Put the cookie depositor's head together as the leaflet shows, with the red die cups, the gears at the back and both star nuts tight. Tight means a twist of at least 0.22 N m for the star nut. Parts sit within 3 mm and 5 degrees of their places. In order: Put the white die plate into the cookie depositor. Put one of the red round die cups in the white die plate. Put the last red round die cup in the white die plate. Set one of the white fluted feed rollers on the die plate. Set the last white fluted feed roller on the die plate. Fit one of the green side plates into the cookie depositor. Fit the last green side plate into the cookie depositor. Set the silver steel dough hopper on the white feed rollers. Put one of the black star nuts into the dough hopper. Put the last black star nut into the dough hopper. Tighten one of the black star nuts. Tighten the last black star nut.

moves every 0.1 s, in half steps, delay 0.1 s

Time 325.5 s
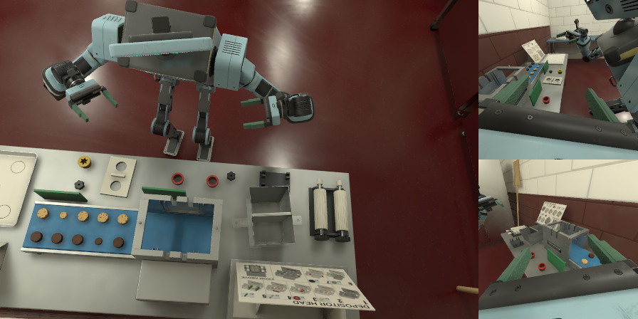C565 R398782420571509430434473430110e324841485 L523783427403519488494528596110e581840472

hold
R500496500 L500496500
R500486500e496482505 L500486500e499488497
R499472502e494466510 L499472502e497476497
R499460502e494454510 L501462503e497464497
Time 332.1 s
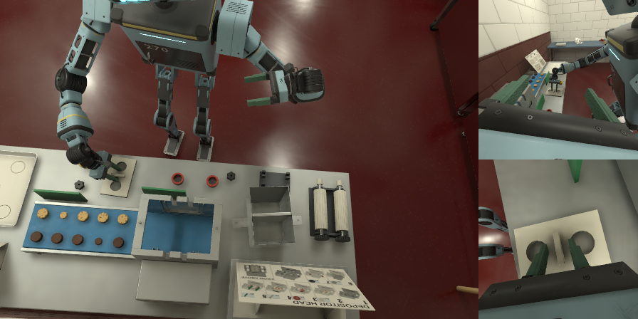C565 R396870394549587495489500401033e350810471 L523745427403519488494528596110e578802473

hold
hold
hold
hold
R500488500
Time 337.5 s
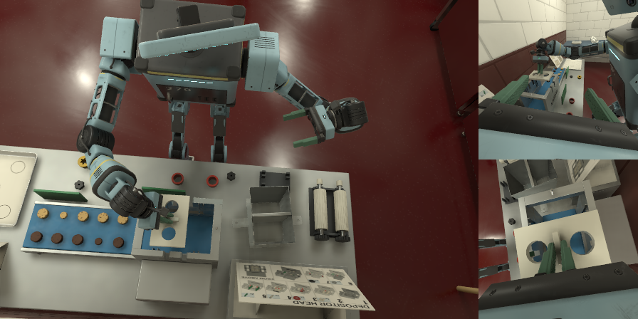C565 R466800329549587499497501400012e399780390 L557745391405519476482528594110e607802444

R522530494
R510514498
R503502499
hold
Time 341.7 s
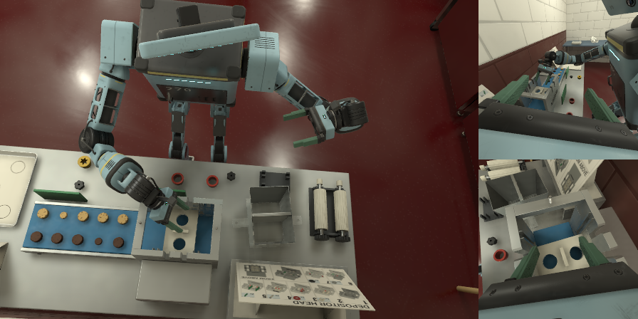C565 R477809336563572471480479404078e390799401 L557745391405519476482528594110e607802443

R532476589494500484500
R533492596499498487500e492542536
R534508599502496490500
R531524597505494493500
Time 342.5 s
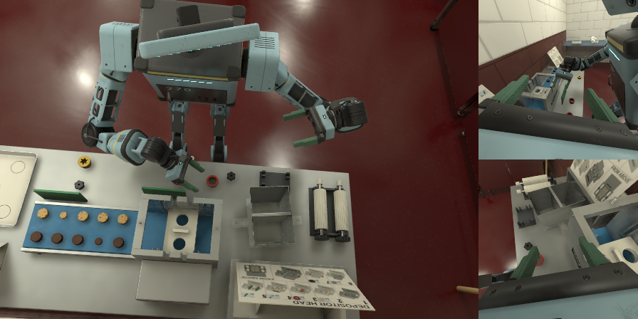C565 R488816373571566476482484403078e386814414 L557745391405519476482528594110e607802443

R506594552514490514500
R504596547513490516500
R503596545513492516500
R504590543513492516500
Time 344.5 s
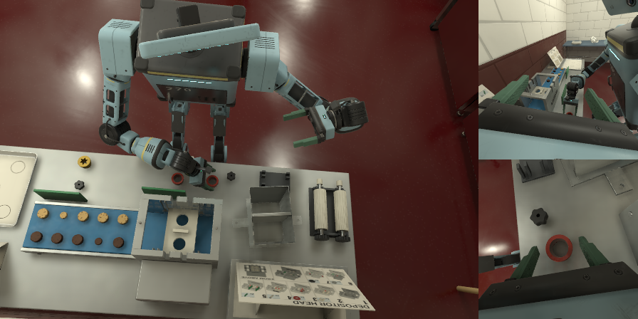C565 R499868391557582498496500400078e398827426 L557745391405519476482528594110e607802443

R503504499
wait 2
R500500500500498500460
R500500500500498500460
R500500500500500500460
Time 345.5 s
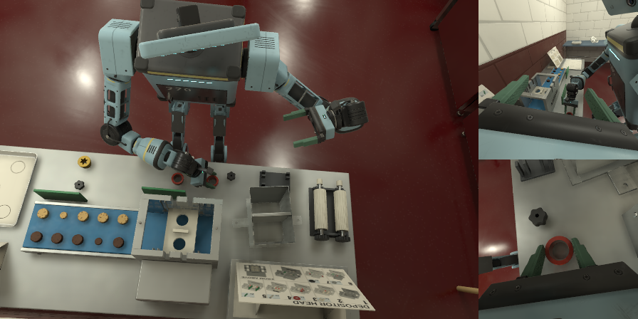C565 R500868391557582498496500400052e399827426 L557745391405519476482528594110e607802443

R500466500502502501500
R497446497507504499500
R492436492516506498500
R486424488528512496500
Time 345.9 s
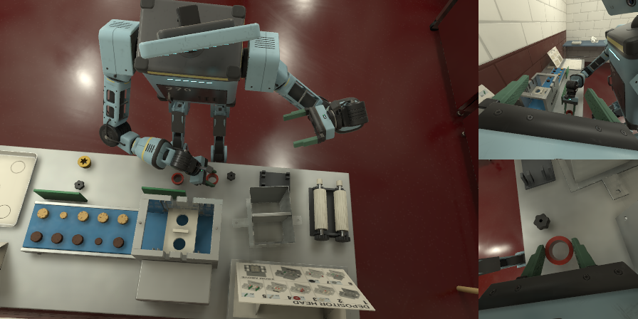C565 R499858391558582501493506400052e398825423 L557745391405519476482528594110e607802443

R483410484539518495500
R479404478544520494500e505480472
R478402476542522498500
R476406468537526505500
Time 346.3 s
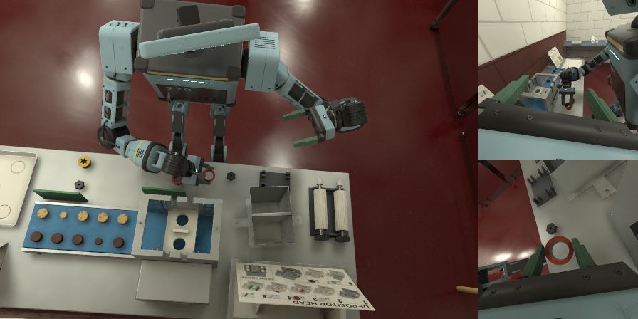C565 R495838386562577516479536409052e399820416 L557745391405519476482528594110e607802443

R476408460528530510500
R476414449521532517500
R473422439513534527500
R472426432505536535500
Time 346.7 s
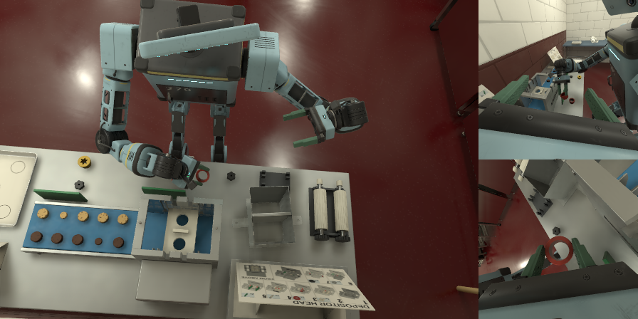C565 R489819375555582515453545424052e402809405 L557745391405519476482528594110e607802444

R471428429501538539500e512400429
R468438426498540540500e499376430
R467448419495542539500e496372442
R466468410488544534500e507400462
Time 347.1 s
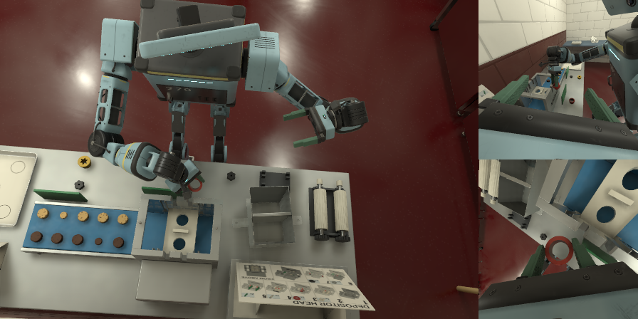C565 R482805359531595500422526443052e403785391 L557745391405519476482528594110e607802443

R467490404481546529500
R467516402476546520500
R470540405471544512500
R473558409467540506500
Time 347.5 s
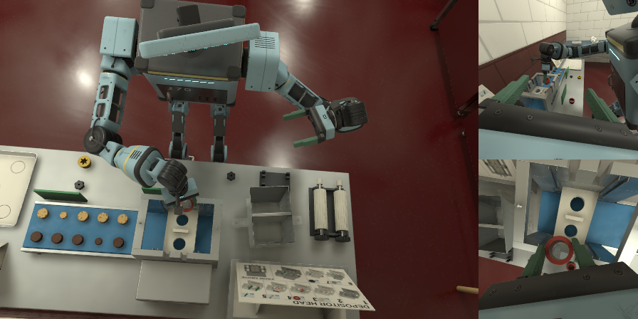C565 R476806340513597481406506468052e406776388 L557745391405519476482528594110e606802444

R478568417464536502500
R482572423465532501500
R484572430466528499500
R485562442470524498500
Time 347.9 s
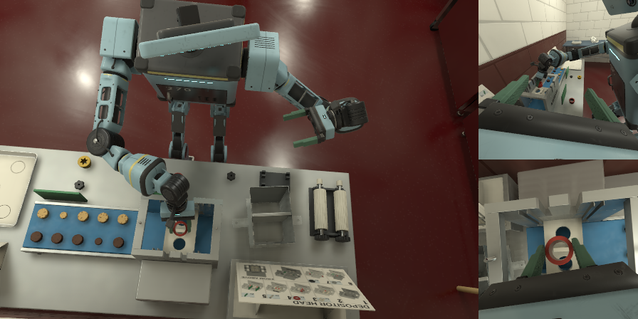C565 R471820322502589455400499493052e406781389 L557745391405519476482528594110e607802444

R489548459478516500500
R495530476487510499500
R499514491494504500500
hold
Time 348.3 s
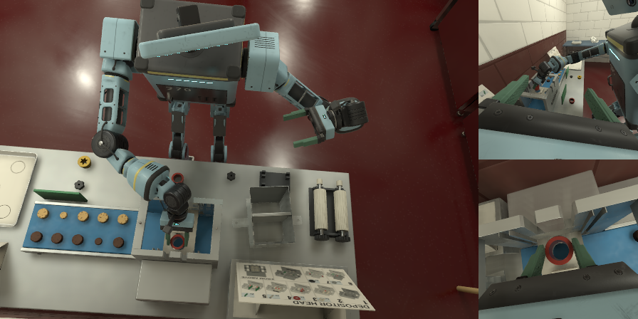C565 R469828314497582443400500505052e409786391 L557745391405519476482528594110e607802444

hold
R500502500
R500506500
R501514503
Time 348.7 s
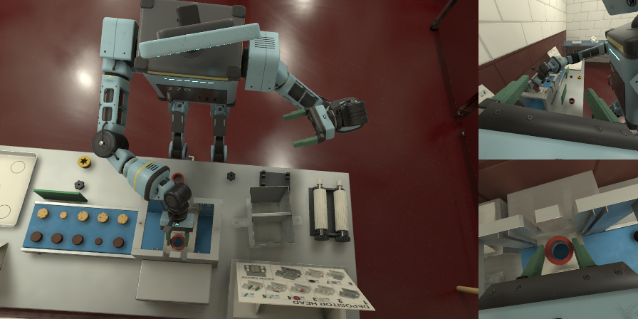C565 R469829314497582443400500505052e409787391 L557745391405519476482528594110e607802444

R502518505
R501518503
R502518501
R502518501
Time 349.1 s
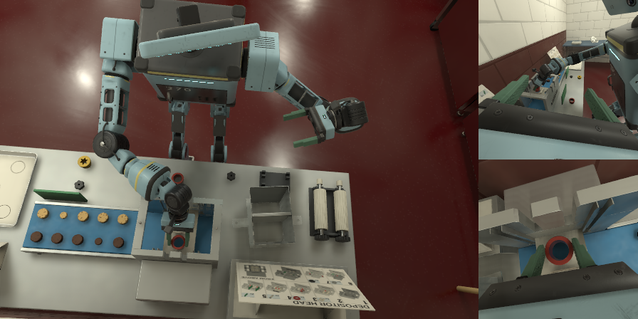C565 R470833315497582443400500505052e409789392 L557745391405519476482528594110e607802444

R499518502
R500518500
R500520500
R502522501
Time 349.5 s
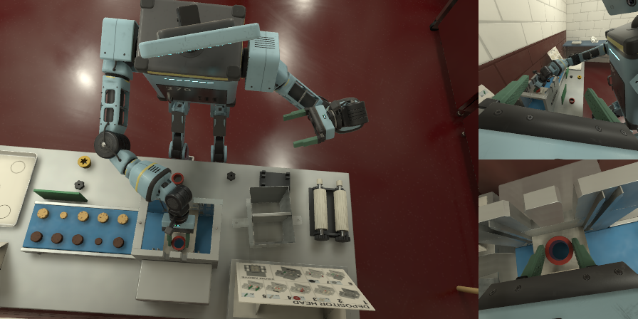C565 R470837315497582443400500505052e410790392 L557745391405519476482528594110e607802444

R500518500
R500508500
hold
hold
R500504500501500498526
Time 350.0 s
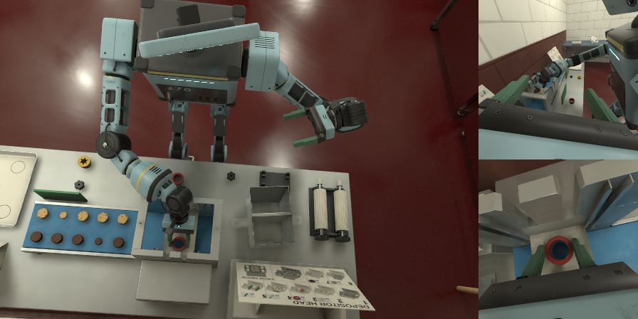C565 R470839315497582443400499505052e410791393 L557745391405519476482528594110e606802444

hold
hold
hold
R497494507
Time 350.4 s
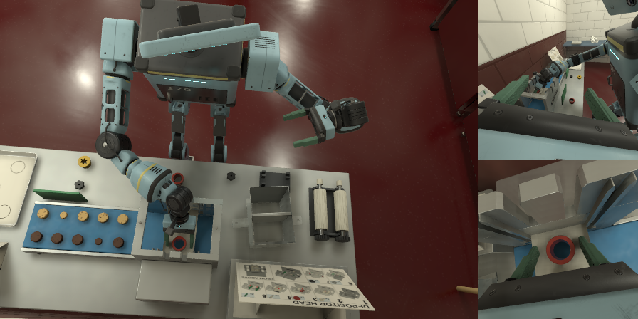C565 R470839315498582443400500505078e410791393 L557745391405519476482528594110e607802444

R499476519
R501456529500500500500
R498446536504500502500
R495438543507502503500
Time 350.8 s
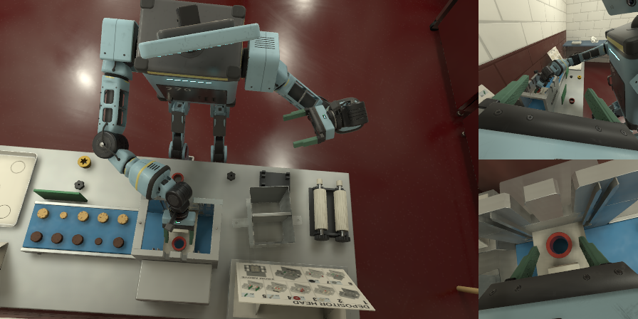C565 R470834319497582443400500505078e407790393 L557745391405519476482528594110e606802443

R490426550511504505500
R486420559513504505500
R485422567513504505500e476452486
R485436578e463444489
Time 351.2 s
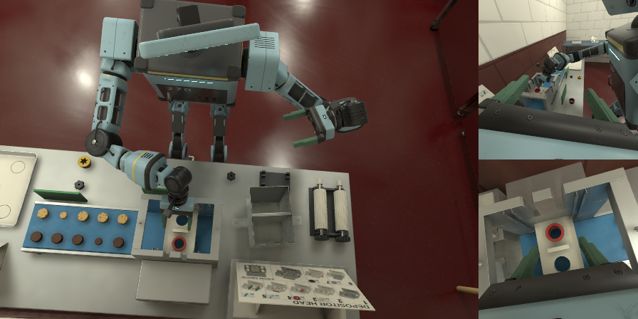C565 R467817331494586450400497507078e401782390 L557745391405519476482528594110e607802443

R483456588500500500500e453454498
R481480596494498498500e448466504
R484506600493496497500e449474507
R485526598498496495500e457488510
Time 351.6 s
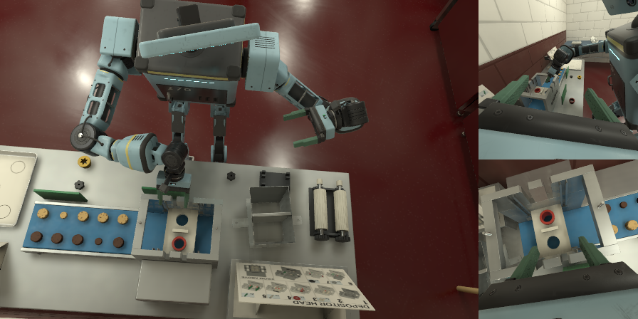C565 R464809351494585448400497506078e390774390 L557745391405519476482528594110e606802444

R487546592507498494500e468514515
R489562582519498495500e480534516
R494570567529498497500
R497574555538500498500
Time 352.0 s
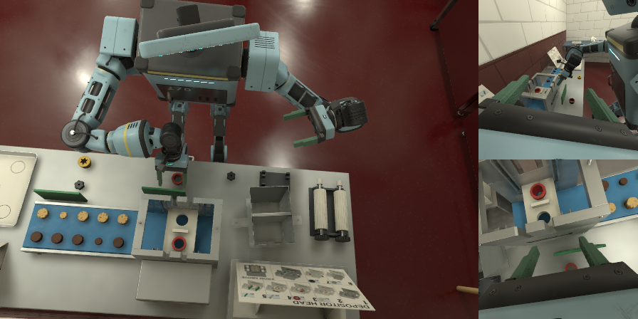C565 R461820369499589454400501504078e385780394 L557745391405519476482528594110e607802443

R497570549538500498500
R498568547538500498500
R497566544538500498500
R497566542536500498500
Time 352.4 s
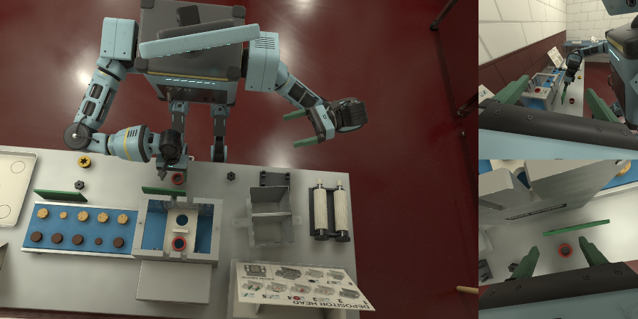C565 R460835380499598481400500504078e384788397 L557745391405519476482528594110e607802443

R497566544536500498500
R498558540531500498500
R498544532524500499500
R499528519517500501500
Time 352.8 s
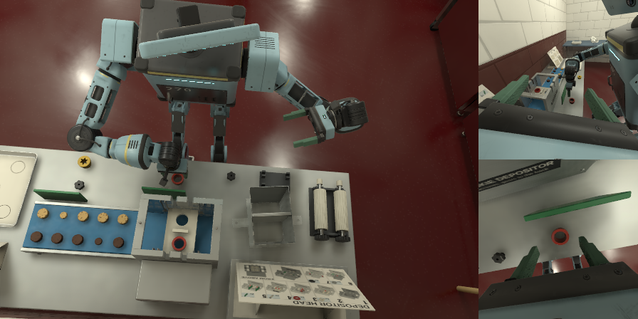C565 R460848389501600505400500505078e384795401 L557745391405519476482528594110e607802443

R499512508
hold
hold
R501520503
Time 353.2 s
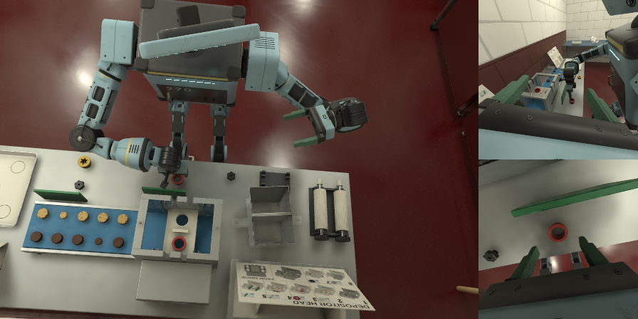C565 R459851391500599511400500504078e384796401 L557745391405519476482528594110e607802443

R502542505
R501552507
R500550504499500497500
R500546504
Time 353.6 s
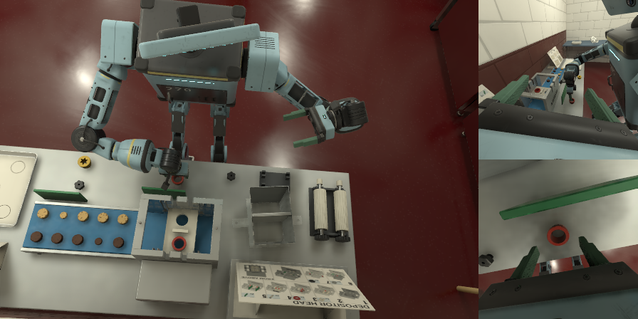C565 R460859392500599511400500504078e384801404 L557745391405519476482528594110e607802443

R500540504
R502534505e505508504
R500530504
R500518500
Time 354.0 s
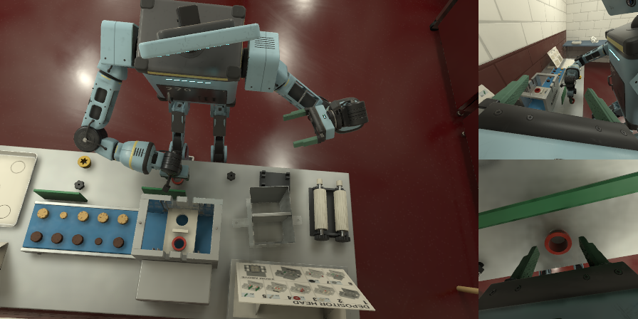C565 R460868393501599510400500504078e385803405 L557745391405519476482528594110e607802443

hold
hold
hold
R500500500500500500460
R500500500500500500460
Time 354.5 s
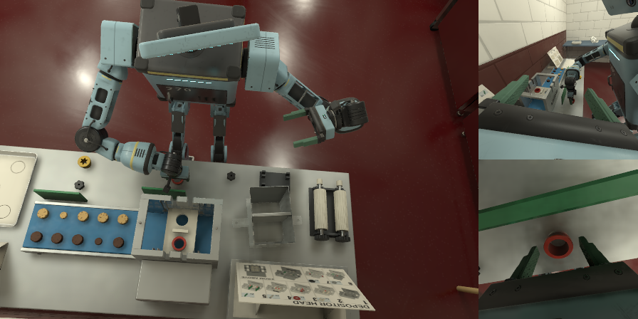C565 R460870393501599510400501504078e385803405 L557745391405519476482528594110e607802443

R500500500500500500460
R500500500500500500460
R500500500500500500460
R500500500500500500490
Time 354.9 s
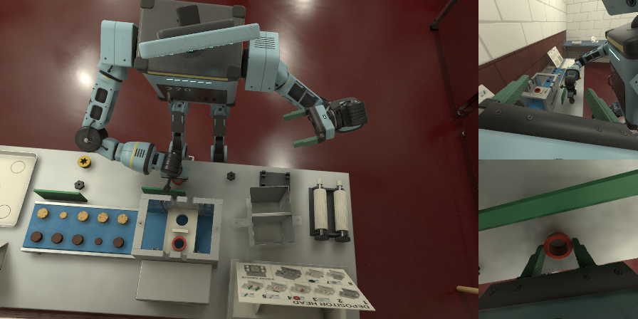C565 R460870393501599510400501504052e385803405 L557745391405519476482528594110e607802443

R500488500500500500490
R500466500499500502490
R501444498497500501500
R502428494493500501500
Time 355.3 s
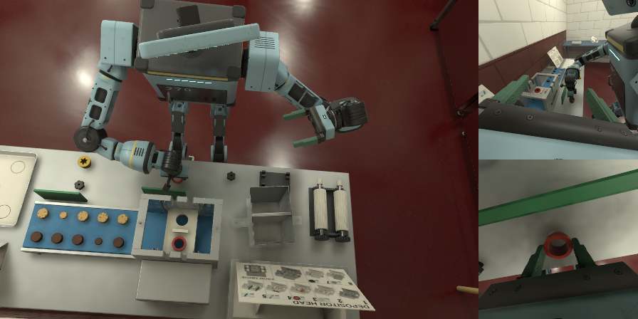C565 R460863393501600509400500504052e384801404 L557745391405519476482528594110e607802443

R502414490490500504500
R504402486487498505500
R507396483484498506500
R508394482482500506500e517440466
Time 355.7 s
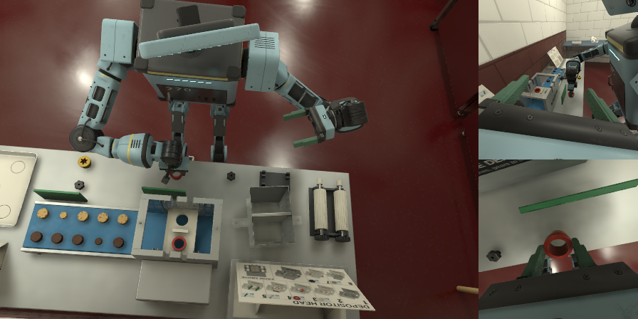C565 R461842390498600499400498504052e386792398 L557745391405519476482528594110e607802443

R507394477485500505500e515410459
R507398468485500505500e513388458
R509404454485500505500e516402468
R509412437488500504500e515424480
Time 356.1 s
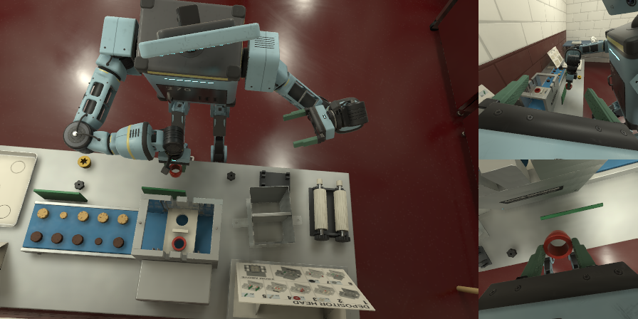C565 R463820382494599487400495504052e389772390 L557745391405519476482528594110e606802443

R509426421491500501500e512424486
R508442408492500499500e513434490
R507458401494500498500e516460494
R507470395497500497500
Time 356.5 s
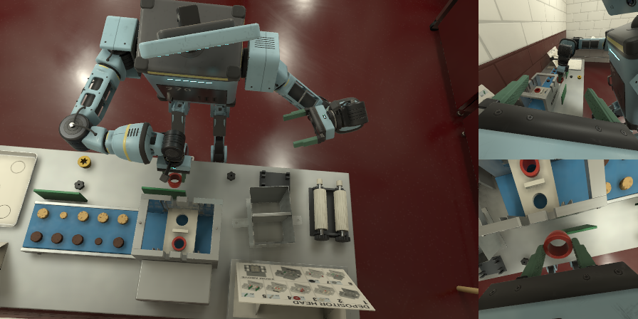C565 R465806364494598482400495505052e392759388 L557745391405519476482528594110e607802443

R510490394500500496500
R511508396504500495500
R513534412512500496500
R516564435519500495500
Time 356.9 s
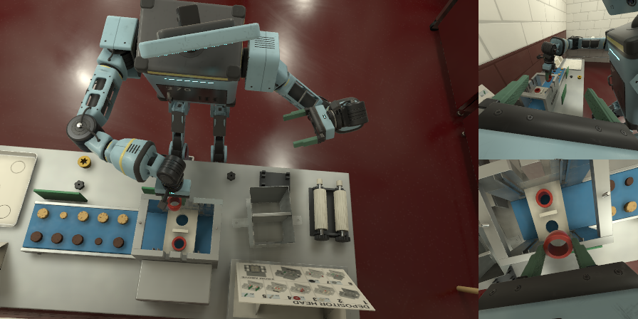C565 R467807342497599487400498505052e401759386 L557745391405519476482528594110e607802444

R517586466524500495500
R515592491526500496500
R512582507523500497500
R508562512518500499500
